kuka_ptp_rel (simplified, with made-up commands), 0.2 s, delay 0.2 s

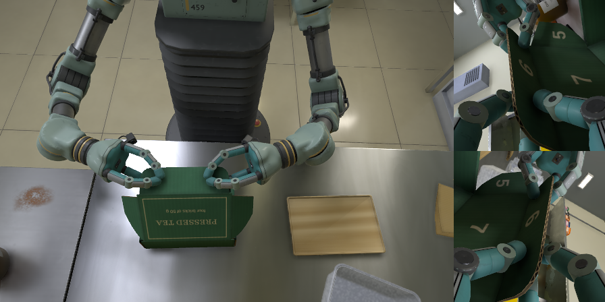R joints 33 33 -20 99 -87 61 111, 560 -95 191, 33 94 -1, 3 0 100, 1, tips 0 -12 145, 5 6 147, -5 2 145. L joints 31 21 -19 106 -108 59 125, 556 20 191, 39 -92 -1, -3 0 -100, 1, tips 0 13 145, 7 -6 147, -4 -2 145. Torso joints 358. Base. Camera 791 48 789, -45 0 -89, -4 100 2

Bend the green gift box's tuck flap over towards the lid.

R: PTP_REL {A1 -0.66, A2 2.94, A3 2.62, A4 -0.68, A5 2.83, A6 3.54, A7 -2.44}
R: GRIP(26.4)
R: SET_thumb({thumb_x 0.0, thumb_y -10.0, thumb_z 0.1})
R: SET_index({index_x 13.6, index_y 6.3, index_z -0.9})
R: SET_middle({middle_x -12.4, middle_y 7.4, middle_z 0.8})
L: PTP_REL {A1 -0.68, A2 3.60, A3 2.75, A4 1.23, A5 3.56, A6 2.14, A7 -0.86}
L: GRIP(28.6)
L: SET_thumb({thumb_x 0.0, thumb_y 9.7, thumb_z -0.1})
L: SET_index({index_x 11.5, index_y -5.7, index_z -1.0})
L: SET_middle({middle_x -15.7, middle_y -8.6, middle_z -0.1})
